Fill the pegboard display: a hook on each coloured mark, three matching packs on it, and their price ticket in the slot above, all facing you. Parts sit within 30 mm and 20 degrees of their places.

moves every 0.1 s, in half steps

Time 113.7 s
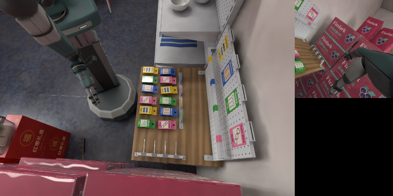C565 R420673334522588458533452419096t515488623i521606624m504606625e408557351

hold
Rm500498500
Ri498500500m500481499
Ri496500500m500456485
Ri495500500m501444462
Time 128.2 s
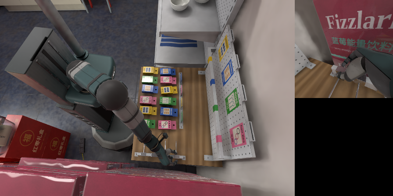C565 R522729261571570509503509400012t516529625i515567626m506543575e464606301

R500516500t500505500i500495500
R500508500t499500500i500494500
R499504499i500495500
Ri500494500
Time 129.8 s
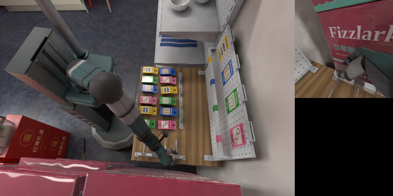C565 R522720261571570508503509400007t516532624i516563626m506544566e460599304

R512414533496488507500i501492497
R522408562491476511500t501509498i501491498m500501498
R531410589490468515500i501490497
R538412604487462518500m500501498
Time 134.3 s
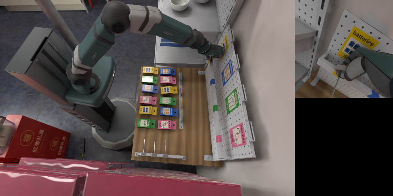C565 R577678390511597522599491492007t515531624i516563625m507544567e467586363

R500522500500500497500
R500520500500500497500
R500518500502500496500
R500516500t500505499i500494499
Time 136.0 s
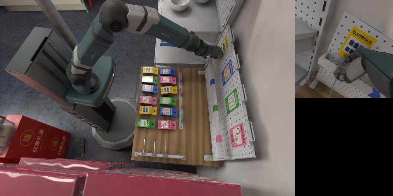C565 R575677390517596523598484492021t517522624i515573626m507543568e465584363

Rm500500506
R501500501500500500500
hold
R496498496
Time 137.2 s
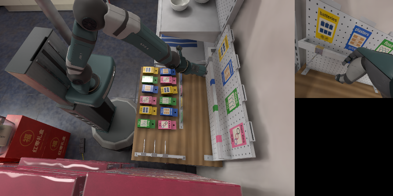C565 R553680361523593528593488465024t515520624i515574625m507543574e451573353

R437530378511536500500
R436532376511538500500
R435532375511538500500
R435532375510538499500
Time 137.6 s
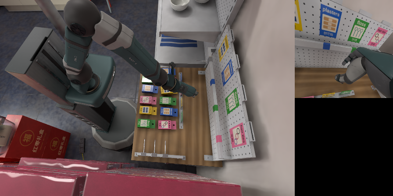C565 R540686338531591529581492441024t515520624i515574625m507543574e448571345

R435530375510540499500
R435530375511542498500
R435532375511542498500
R433532373509542497500
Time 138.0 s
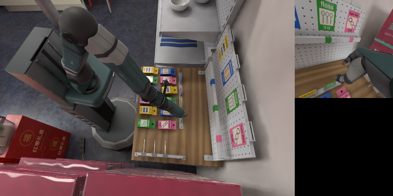C565 R529691317539588527563495423024t515520624i515574625m507543574e447572337

R433532373509542497500
R432532375510542496500
R435536375510544493500
R439542376510544493500
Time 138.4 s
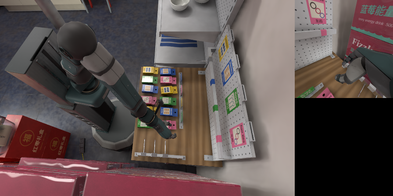C565 R515698290550585519534501406024t515520624i515574625m507543574e447575326

R447558382512542492500
R457572390512540492500
R470584407510534490500
R484582430509524492500
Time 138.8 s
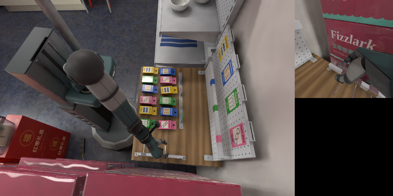C565 R508712269559580512509508401024t515520624i515574625m507543574e451586310

R491564456504514496500
R494542476501506499500
R496520490
hold
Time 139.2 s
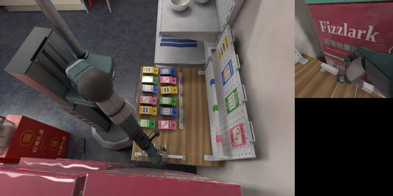C565 R507721263561578510502510401024t515520624i515574625m507543574e455594304

hold
R499500499
R499502499t500505500i500495500
R499516499
R499532499t500505500i500495500
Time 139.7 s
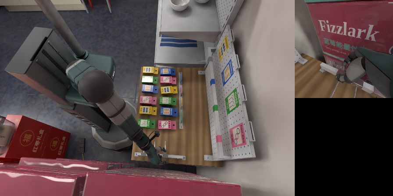C565 R506722263561579510502510401019t516523624i515570626m507543574e455595303

R500538500t500504500i500495500
R500536500t500504500i500495500
R499526501t500504500i500494500
R499516499t499504500i500494500
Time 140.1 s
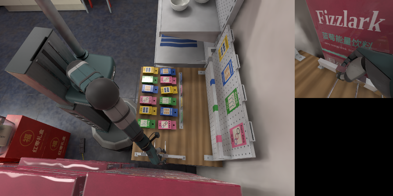C565 R506730263561579510502510401012t516528624i515565626m507543574e458601300

R499508499t499504500i500494500
Rt500504500i501494500
Rt500503499i500497499
Rt501506498i501493497m500500498
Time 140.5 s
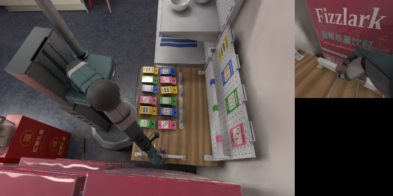C565 R506730262561579509502510401008t515529625i515561626m507543574e458602299

Rt501509497i502491496m500500497
hold
Rt500510498i501491498m500500497
Rm500500497
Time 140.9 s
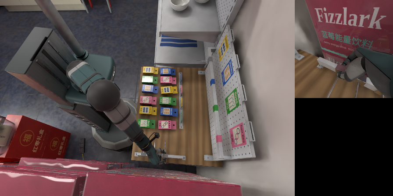C565 R506731262561579509502510401007t515530624i516561625m507543571e458602299

R500492500m500500497
R500484500
R500472500t502509498i502490497m500500497
R501462501
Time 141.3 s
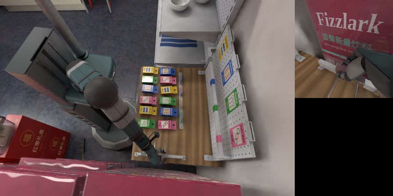C565 R506727262561579509502510401007t515530625i516561626m507543567e457600301

R501450501
R503440503t501509497m500500497
R508424512497494503500
R516410526496486507500
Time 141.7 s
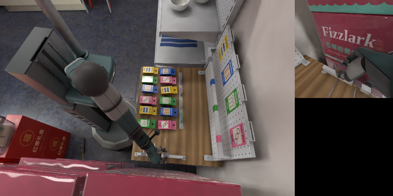C565 R507713264560579510505509401007t515530624i516561626m507544564e452590306

R532400552490470512500m500501498
R547398574484458518500
R558402588482450519500
R562408595482448519500
